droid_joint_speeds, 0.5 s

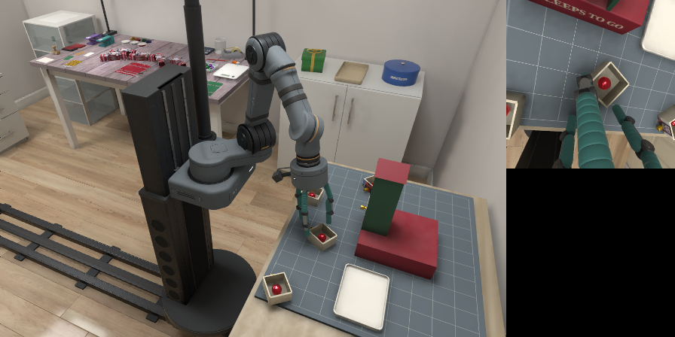R joints -40 73 1 135 -8 36 -101, 429 -57 49, 19 -11 -97, 82 -52 22, 80. Torso joints 666. Base. Camera 561 -795 804, -32 73 -61, 92 40 0

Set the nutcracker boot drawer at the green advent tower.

[-0.02, 0.01, 0.05, 0.05, 0.01, -0.13, 0.06, 0.48, 0.000, 0.000, 0.000, 0.000]
